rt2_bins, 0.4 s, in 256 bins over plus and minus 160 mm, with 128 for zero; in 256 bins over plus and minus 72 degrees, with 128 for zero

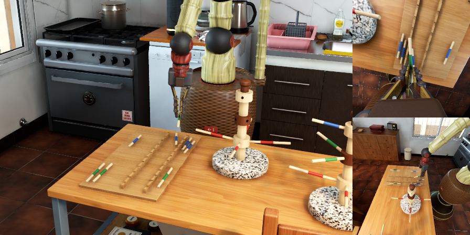R 470 -86 130, -4 -3 -100, 18 -98 2, 8. Base. Camera 2093 287 795, -90 -21 -38, -23 97 0

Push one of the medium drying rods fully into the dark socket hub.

0 137 188 165 127 132 151 255 128 128 128
